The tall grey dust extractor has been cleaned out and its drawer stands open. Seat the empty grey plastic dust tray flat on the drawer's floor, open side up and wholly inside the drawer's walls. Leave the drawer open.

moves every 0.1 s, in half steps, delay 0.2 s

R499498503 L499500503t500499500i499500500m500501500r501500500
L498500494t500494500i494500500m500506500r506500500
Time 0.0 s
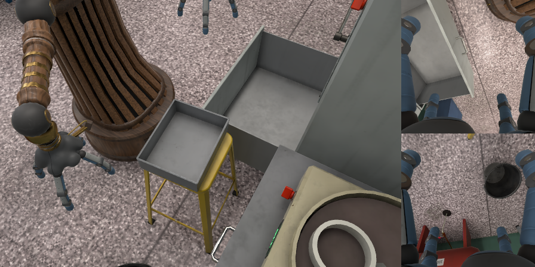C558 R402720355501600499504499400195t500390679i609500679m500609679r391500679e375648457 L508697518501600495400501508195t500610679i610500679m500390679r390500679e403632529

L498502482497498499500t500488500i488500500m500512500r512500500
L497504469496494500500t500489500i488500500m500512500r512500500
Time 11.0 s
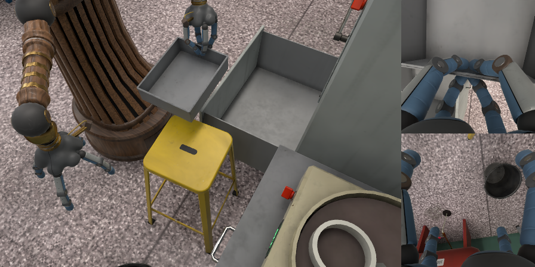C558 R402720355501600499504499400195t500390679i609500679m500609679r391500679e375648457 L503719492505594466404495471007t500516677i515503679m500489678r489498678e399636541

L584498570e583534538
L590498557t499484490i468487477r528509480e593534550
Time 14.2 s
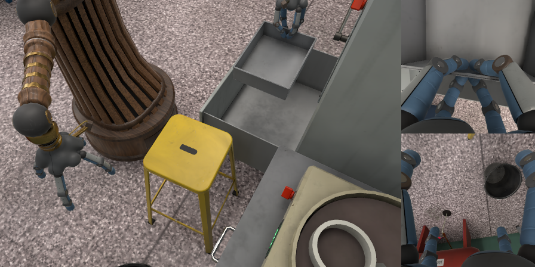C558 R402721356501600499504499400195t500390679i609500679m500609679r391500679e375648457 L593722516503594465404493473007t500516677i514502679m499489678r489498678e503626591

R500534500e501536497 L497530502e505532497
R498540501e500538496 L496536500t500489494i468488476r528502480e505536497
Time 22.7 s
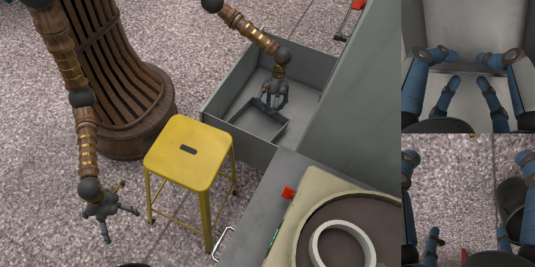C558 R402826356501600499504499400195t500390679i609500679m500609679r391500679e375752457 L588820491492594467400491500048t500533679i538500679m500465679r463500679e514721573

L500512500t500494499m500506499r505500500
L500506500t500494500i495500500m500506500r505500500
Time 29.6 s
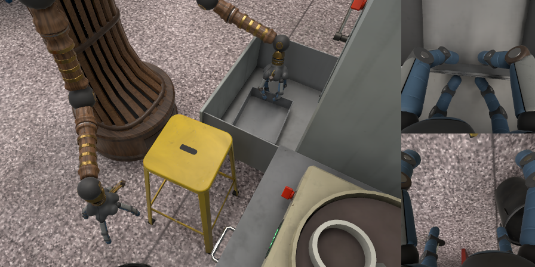C558 R402826356501600499504499400195t500390679i609500679m500609679r391500679e375752457 L593821515495593464407482468056t500540679i538500678m500464678r464499678e508726587

L496412500500500500500t500518500i519500500m500480500r481500500
L495406503501500497500t500511500r486500500
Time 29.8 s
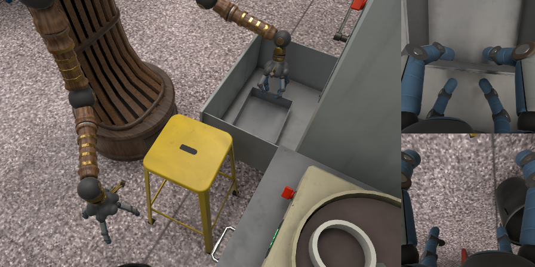C558 R402826356501600499504499400195t500390679i609500679m500609679r391500679e375752457 L592814515495593463407482468078t500550679i548500679m500452678r452500678e507727590

L490404504500498493500
L485404507501496490500e480510532
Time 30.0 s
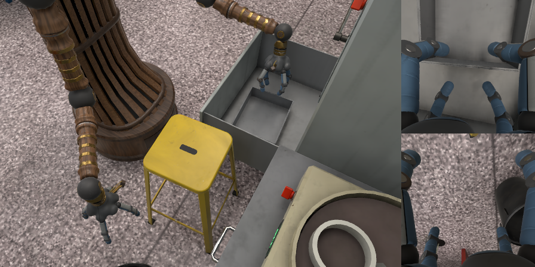C558 R402826356501600499504499400195t500390679i609500679m500609679r391500679e375752457 L592804515496593464407483467101t500562679i560500679m500441679r441500679e506727594

L480406510501496487500t500501500e479510530
L479406511501496487500e480510524
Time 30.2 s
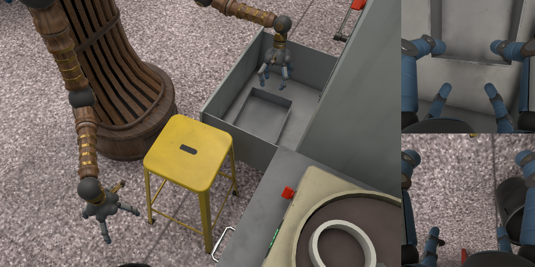C558 R402826356501600499504499400195t500390679i609500679m500609679r391500679e375752457 L591793516500593464407487466108t500564679i564500679m500436679r436500678e504728597

L477406512501494487500e484508520
L479414511503496489500
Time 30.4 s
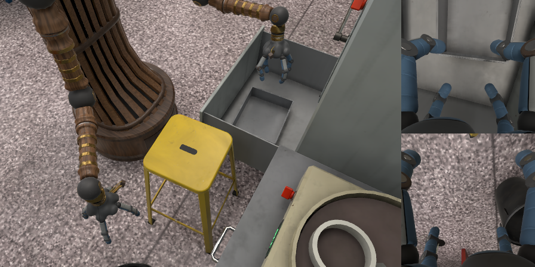C558 R402825356501600499504499400195t500390679i609500679m500609679r391500679e375752457 L589783517506593465407492464109t500564679i564500679m500436679r436500678e501730601

L479426508502498492500
L484440508500498496500
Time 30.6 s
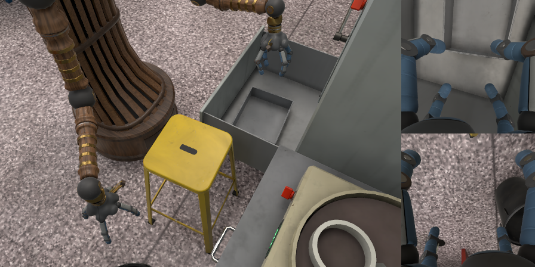C558 R402826356501600499504499400195t500390679i609500679m500609679r391500679e375752457 L588775518510593465407496462109t500565679i564500679m500436679r435500678e498731603

L488452507501498497500
L493468504
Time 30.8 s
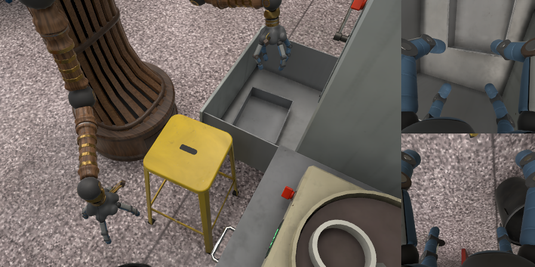C558 R402826356501600499504499400195t500390679i609500679m500609679r391500679e375752457 L585765519515593466408501461109t500565679i564500679m500436679r435500678e497732604

L497484502
hold
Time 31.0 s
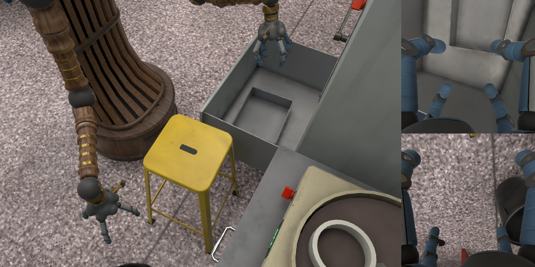C558 R402826356501600499504499400195t500390679i609500679m500609679r391500679e375752457 L584761520516593466408501461109t500565679i564500679m500436679r435500678e497732605

hold
hold
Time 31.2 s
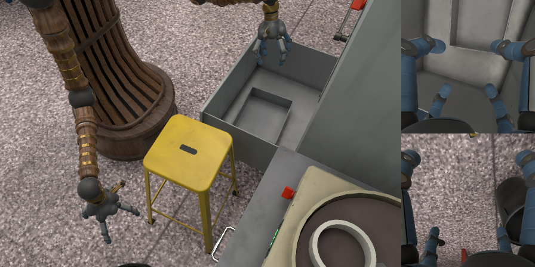C558 R402826356501600499504499400195t500390679i609500679m500609679r391500679e375752457 L584759520516593466408502461109t500565679i564500679m500436679r435500678e497731605

hold
hold
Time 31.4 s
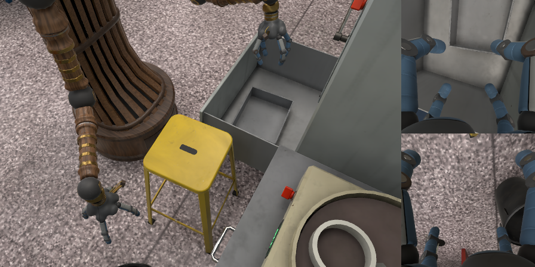C558 R402826356501600499504499400195t500390679i609500679m500609679r391500679e375752457 L584759520516593466408501461109t500565679i564500679m500436679r435500678e498731605

hold
hold
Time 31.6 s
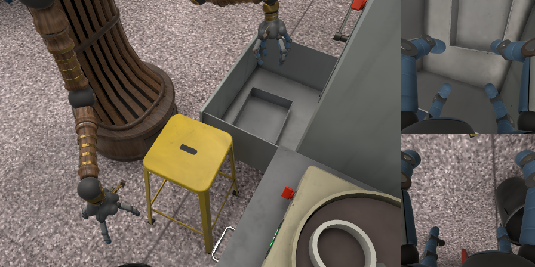C558 R402826356501600499504499400195t500390679i609500679m500609679r391500679e375752457 L584759520516593466408501461109t500565679i564500679m500436679r435500678e498731605

hold
hold
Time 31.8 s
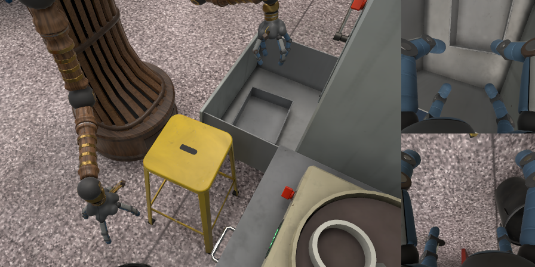C558 R402826356501600499504499400195t500390679i609500679m500609679r391500679e375752457 L584759520516593466408501461109t500565679i564500679m500436679r435500678e498731605

done
